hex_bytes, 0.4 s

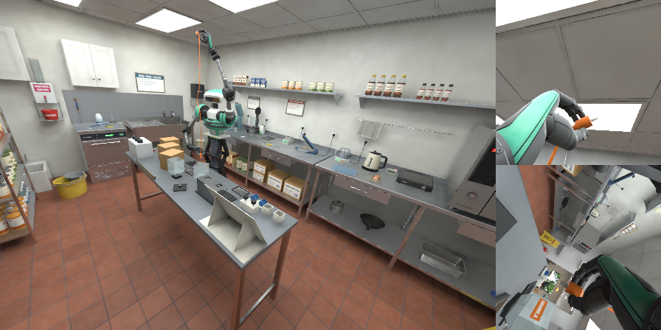R -435 679 1798, 36 12 -93, 93 1 36, 19, tips 15 27 125, 24 62 126, 7 61 126, -10 40 66, -21 39 59. L -463 -405 1862, -89 -25 -37, -35 91 23, 16, tips 15 -31 124, 24 -61 126, 6 -62 125, -10 -43 56, -22 -42 51. Base. Camera 1679, 4 38 92, 100 -9 0

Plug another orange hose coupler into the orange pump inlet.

800800800800800800FBE8209337887E87657C27F47837C18027FC7C48138017D6800800800800800800FD47F28008017FF80B7F3800800800800800800800800800800800800
